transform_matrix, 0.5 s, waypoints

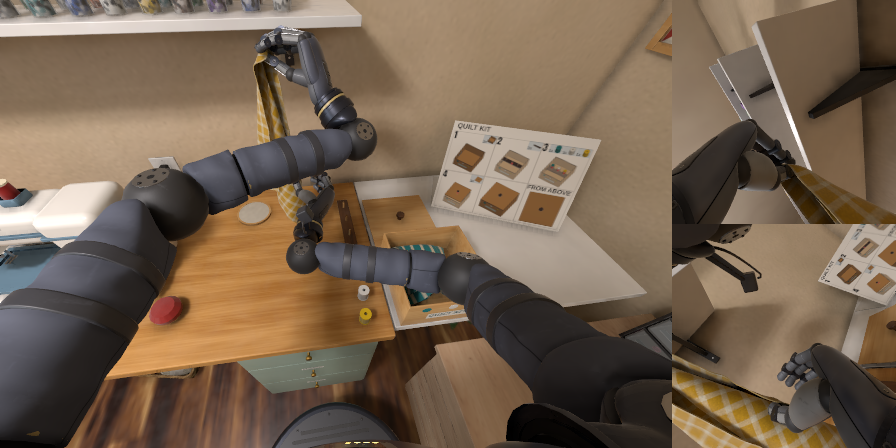R 651 -5 268, 91 40 14, 40 -92 0, 31, tips 15 24 124, 21 70 125, 4 69 125, -13 70 121, -28 72 109. L 670 35 527, 43 90 10, -39 28 -87, 0, tips 15 -42 125, 22 -53 126, 3 -51 126, -13 -47 122, -28 -49 109. Base. Head -8 48. Camera 128 -11 657, 66 -9 -74, -14 -99 0
right matrix: -0.128 0.403 0.906 0.651 -0.057 -0.915 0.399 -0.005 0.990 0.000 0.140 0.268; gripper: 0.031; thumb: 0.015 0.024 0.124; index: 0.021 0.070 0.125; middle: 0.004 0.069 0.125; ring: -0.013 0.070 0.121; little: -0.028 0.072 0.109
left matrix: 0.813 -0.395 0.427 0.670 -0.334 0.283 0.899 0.035 -0.476 -0.874 0.099 0.527; gripper: 0.000; thumb: 0.015 -0.042 0.125; index: 0.022 -0.053 0.126; middle: 0.003 -0.051 0.126; ring: -0.013 -0.047 0.122; little: -0.028 -0.049 0.109
base: 0.000 0.000 0.000
head: -0.139 0.836

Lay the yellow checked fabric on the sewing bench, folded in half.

right matrix: -0.126 0.407 0.905 0.665 -0.057 -0.913 0.403 -0.010 0.990 -0.001 0.138 0.267; index: 0.021 0.071 0.125; middle: 0.004 0.070 0.125; ring: -0.013 0.070 0.122; little: -0.028 0.073 0.109
left matrix: 0.814 -0.395 0.427 0.670 -0.334 0.283 0.899 0.036 -0.476 -0.874 0.099 0.527; thumb: 0.020 -0.077 0.107; index: 0.019 -0.030 0.116; middle: 0.005 -0.040 0.121; ring: -0.013 -0.046 0.122; little: -0.028 -0.048 0.109
base: 0.000 0.000 -0.001
